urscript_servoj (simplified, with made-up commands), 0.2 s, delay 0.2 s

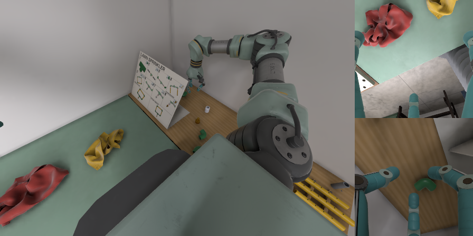R joints 106 70 -119 86 -110 92 132, 461 -514 124, -1 0 -100, 83 56 -1, 48, tips 0 -32 146, 28 16 147, -28 16 147. L joints 118 43 -94 93 -116 130 -86, 485 253 368, 0 0 -100, 0 -100 0, 142, tips 0 82 147, 71 -41 147, -71 -41 147. Torso joints 372. Base. Head -41 53. Camera 81 -50 599, 45 -40 -80, -66 -75 0
right: servoj([1.8496, 1.2179, -2.0774, 1.4996, -1.9283, 1.6019, 2.3106])
right: rq_move(169)
right: set_thumb([0.000, -0.032, 0.146])
right: set_index([0.028, 0.016, 0.147])
right: set_middle([-0.028, 0.016, 0.147])
left: servoj([2.0630, 0.7590, -1.6464, 1.6289, -2.0212, 2.2761, -1.4941])
left: rq_move(0)
left: set_thumb([0.000, 0.082, 0.147])
left: set_index([0.071, -0.041, 0.147])
left: set_middle([-0.071, -0.041, 0.147])
set_torso([0.372])
set_base([0.000, 0.000, 0.0000])
set_head([-0.7208, 0.9193])

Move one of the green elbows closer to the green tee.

right: servoj([1.6377, 0.9849, -2.0118, 1.1034, -1.7844, 1.4777, 2.1914])
right: rq_move(168)
right: set_thumb([0.000, -0.033, 0.147])
left: servoj([2.0640, 0.7604, -1.6455, 1.6320, -2.0207, 2.2770, -1.4924])
